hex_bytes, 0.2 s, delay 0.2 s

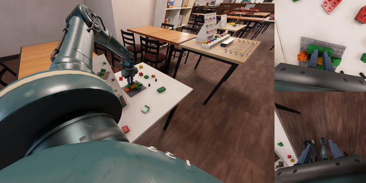R 413 163 76, 0 100 -1, 67 -1 -74, 54. L -54 462 586, 1 100 -1, 77 0 64, 16. Base. Head 50 44. Camera 504, 0 69 72, 100 0 0

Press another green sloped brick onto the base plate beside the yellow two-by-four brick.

80080080080080080082E7F46D680C802828801D9B800800800800800
